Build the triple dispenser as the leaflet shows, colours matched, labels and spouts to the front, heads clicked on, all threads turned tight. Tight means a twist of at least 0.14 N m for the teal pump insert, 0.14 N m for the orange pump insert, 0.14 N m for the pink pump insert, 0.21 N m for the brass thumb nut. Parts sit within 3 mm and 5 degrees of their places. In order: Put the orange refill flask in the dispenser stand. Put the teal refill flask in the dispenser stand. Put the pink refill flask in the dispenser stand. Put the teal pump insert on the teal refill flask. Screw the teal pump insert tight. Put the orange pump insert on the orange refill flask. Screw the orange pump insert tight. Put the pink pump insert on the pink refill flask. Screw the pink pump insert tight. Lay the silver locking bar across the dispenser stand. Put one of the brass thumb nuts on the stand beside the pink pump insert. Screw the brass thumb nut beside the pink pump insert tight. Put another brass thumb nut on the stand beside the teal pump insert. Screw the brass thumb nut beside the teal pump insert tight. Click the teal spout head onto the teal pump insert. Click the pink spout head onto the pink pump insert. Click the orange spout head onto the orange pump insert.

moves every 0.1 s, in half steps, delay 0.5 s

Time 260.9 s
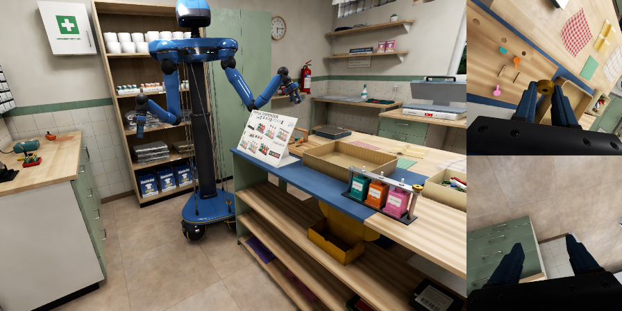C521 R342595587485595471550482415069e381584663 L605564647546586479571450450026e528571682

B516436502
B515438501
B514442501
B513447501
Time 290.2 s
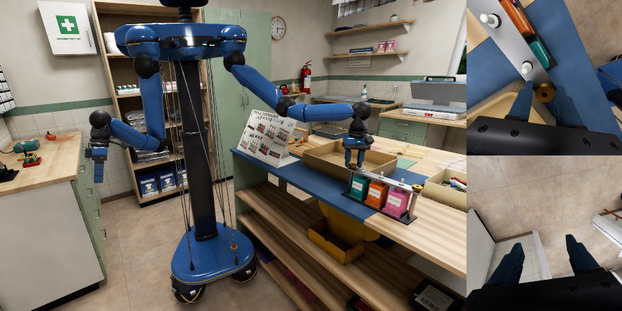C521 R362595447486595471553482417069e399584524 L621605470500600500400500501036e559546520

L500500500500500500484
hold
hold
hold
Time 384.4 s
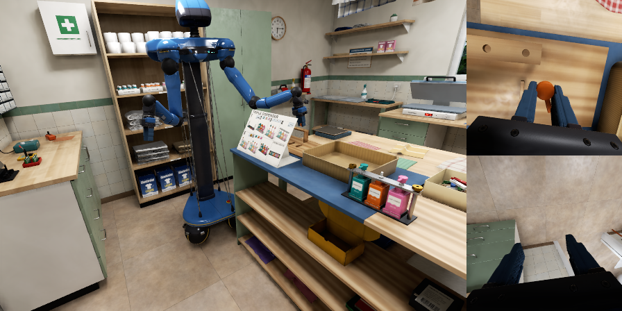C521 R367595573490595469564482425069e393584655 L615596636523597499541489409026e538562678

L514416482492512492500
L511438487494508493500
L506466492495504497500
hold
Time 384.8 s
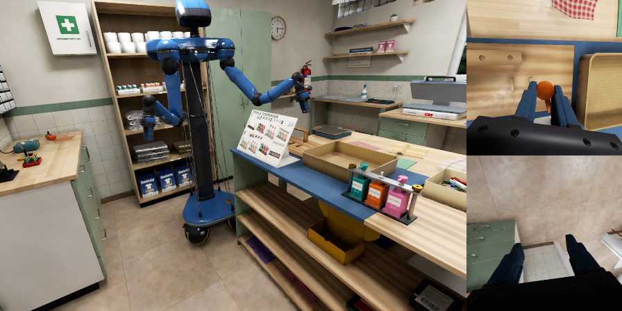C521 R367595573490595469564482425069e393584655 L619572631528595488530480407026e545555675

L500500500
hold
hold
L500498500 B501495500
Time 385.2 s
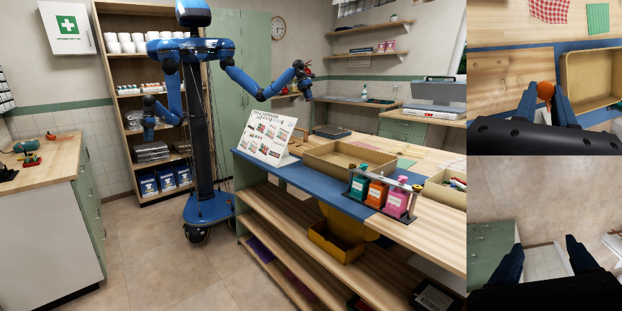C521 R367595573490595469564482425069e393584655 L622556627532593481521473406026e549549673

B503486499
B506476498
B508466496
B510457496
B512450495
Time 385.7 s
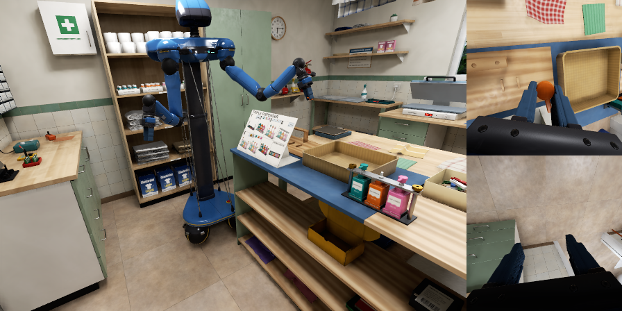C521 R367595573490595469564482425069e392584654 L622555627532593480521472406026e549549672

B514445495
B514440494
B515437494
B515436494
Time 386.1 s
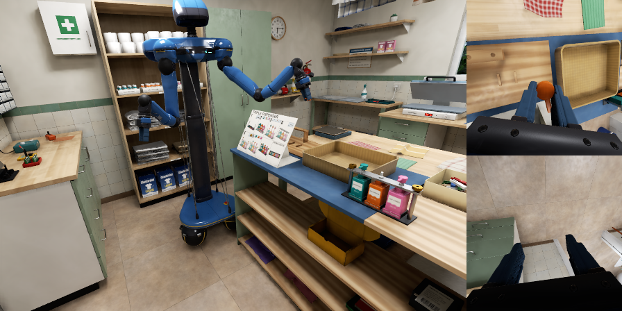C521 R358594566490595469563482425069e381584645 L613556618531593479521472406026e538549661

B515436494
B515438494
B515440494
B513445495
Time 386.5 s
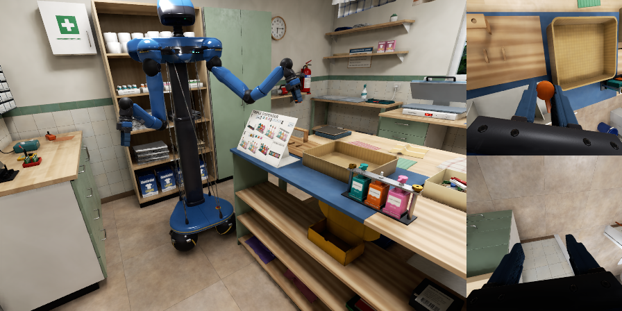C521 R335595549490595470562482424069e360584628 L592555596531593479519472406026e517549641

B511452495
B510460496
B508468497
B505477498
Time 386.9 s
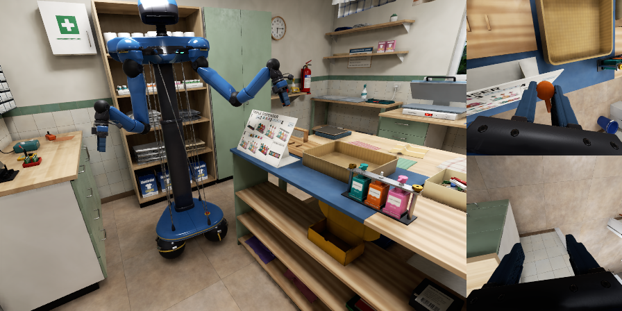C521 R311595532489595470561482422069e337584610 L568555574531593479517473405026e495549620

B503486499
hold
B502501500
B504503499
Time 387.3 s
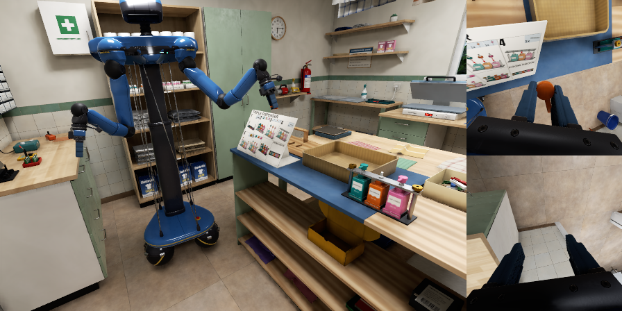C521 R293596519489595470559482422069e322584598 L550555558531593479516473405026e480549607

B507503499
B509503500
B512504500
B515505499
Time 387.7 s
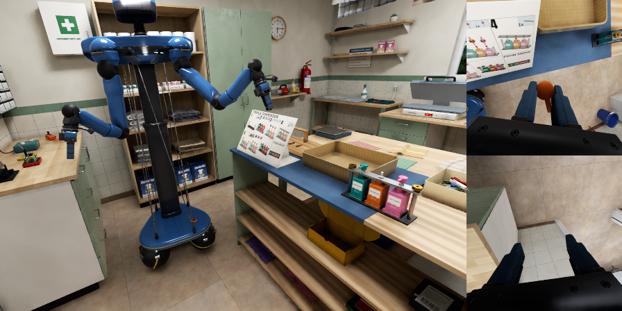C521 R288595516489595470559482421069e319584596 L546555554531593478516473405026e477549604

B517506498
B518506499
B520507499
B523508499
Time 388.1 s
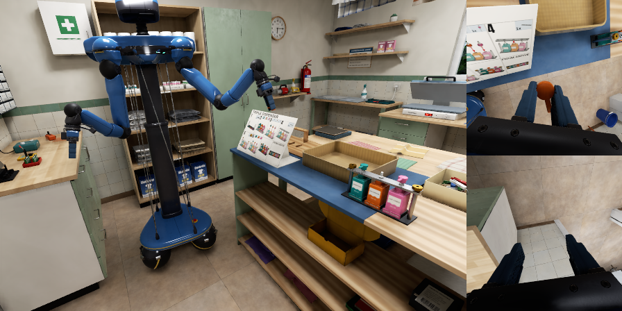C521 R292595514489595470559482421069e322584593 L549555552531593478516472405026e480549602

B525510498
B526510498
B528510498
B530510499
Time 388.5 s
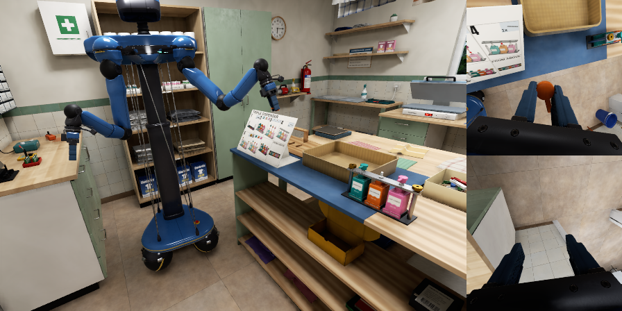C521 R297595509488595470559482421069e328584587 L554555545531593478515472405026e486549595

B532511498
B533512498
B534513498
B535513498
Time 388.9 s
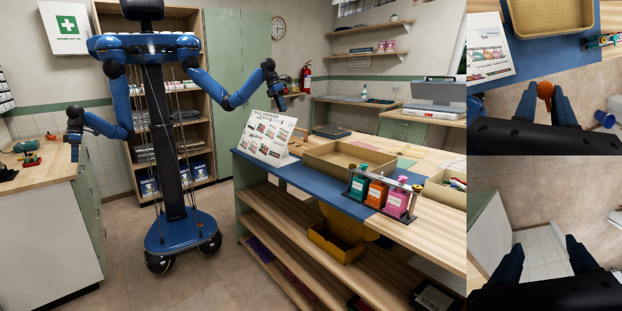C521 R304595501488595470558482421069e337584579 L562555536531593478515472405026e494549585

B537513498
B537513498
B537513498
B538514497
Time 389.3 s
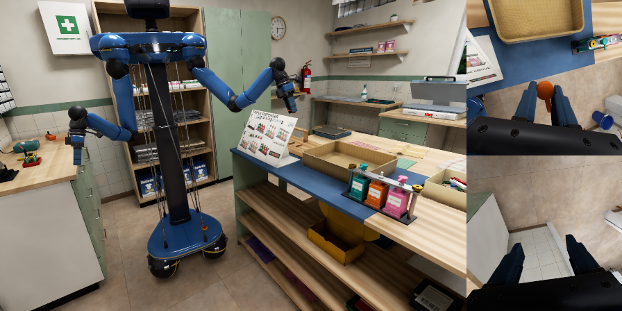C521 R314595490488595470558482421069e347584568 L573555524531593478514472405026e505549574

B539514497
B538514498
B538514498
B539514498
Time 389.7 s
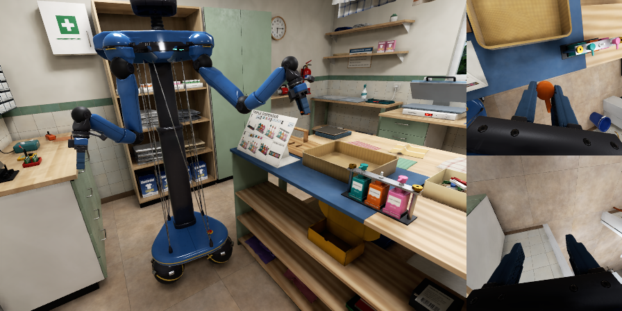C521 R326595478488595470558482420069e359584556 L584555510530593477513472405026e517549560

B539513498
B537513498
B536513497
B536513497
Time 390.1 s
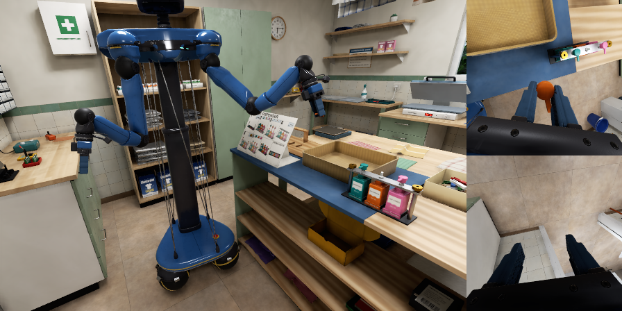C521 R337595466488595470557482420069e371584543 L596555496530593477513473405026e529549546

B535513498
B534512499
B533512498
B531511498
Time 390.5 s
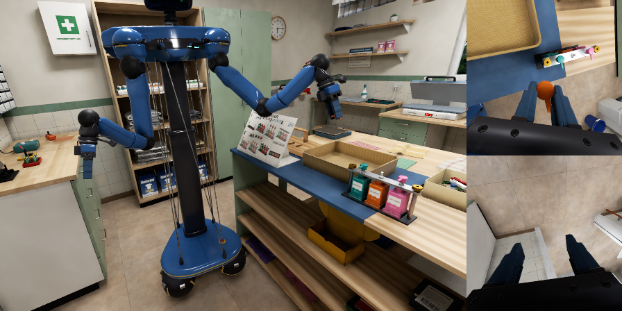C521 R349595453487595470556482419069e383584530 L608555481530593477512473405026e541549533

B529511498
B528510498
B527509498
B524508499
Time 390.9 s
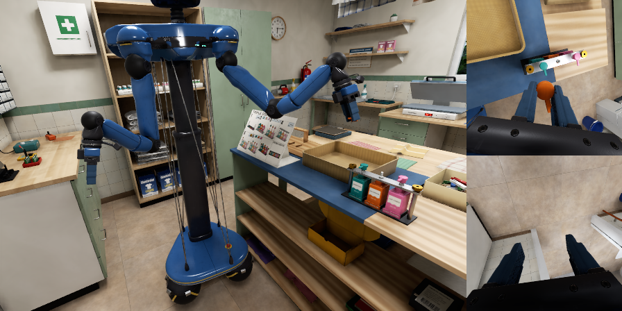C521 R359595442487595470556482419069e394584519 L618555469530593477512472405026e552549520

B522508499
B520508499
B518507499
B516506499
